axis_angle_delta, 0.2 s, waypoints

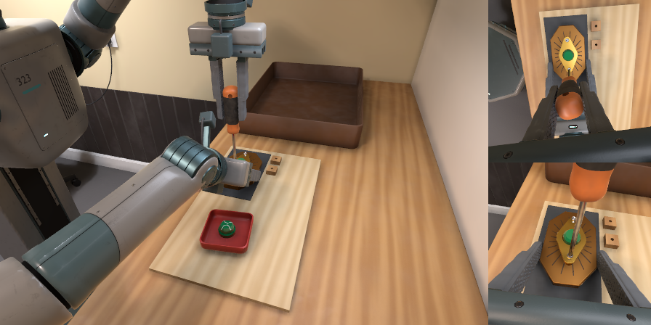R 584 -68 830, 16 76 -63, 98 -20 0, 88. L 581 -77 990, 0 1 -100, 99 -13 0, 33. Base. Camera 674 -622 1256, -10 81 -58, 99 11 -2

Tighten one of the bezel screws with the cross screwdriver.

right position: 0.0 0.0 -0.1; rotation: -0.91 0.32 0.25 0.3; gripper: 7.7
left position: -0.1 0.1 -0.3; rotation: -0.02 0.01 -1.00 35.7; gripper: 0.0
